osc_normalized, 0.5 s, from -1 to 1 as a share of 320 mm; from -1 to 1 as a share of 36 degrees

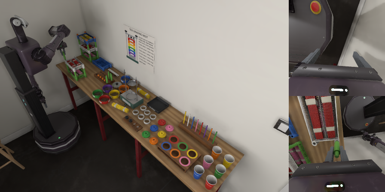R 422 88 1019, 1 0 -100, -97 24 -1, 19. L 74 294 393, 0 0 -100, 0 100 0, 110. Base. Camera -591 -1790 2101, 60 45 -66, 60 -80 0

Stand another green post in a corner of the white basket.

[0.001, -0.001, -0.043, 0.000, 0.000, 0.000, 1.00, 0.000, 0.000, 0.000, 0.000, 0.000, 0.000, -1.00, 0.000, 0.000, 0.000]
